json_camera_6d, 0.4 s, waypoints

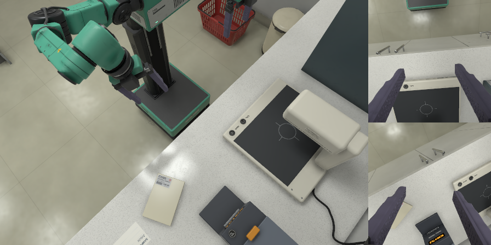R -93 -80 684, 35 33 87, 90 -39 -21, 75. L 161 -302 760, 5 40 92, 70 -67 25, 80. Camera 1777, -5 -40 -92
{"right": {"position": [-0.093, -0.080, 0.684], "rotation": [-0.266, -0.860, 0.435, 0.898, -0.385, -0.213], "gripper": 0.075}, "left": {"position": [0.161, -0.302, 0.760], "rotation": [-0.711, -0.630, 0.310, 0.701, -0.667, 0.252], "gripper": 0.080}}

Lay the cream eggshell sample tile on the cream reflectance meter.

{"right": {"position": [-0.051, -0.017, 0.687], "rotation": [0.314, -0.943, 0.110, 0.681, 0.143, -0.718], "gripper": 0.071}, "left": {"position": [0.161, -0.302, 0.760], "rotation": [-0.711, -0.630, 0.311, 0.701, -0.667, 0.252], "gripper": 0.080}}
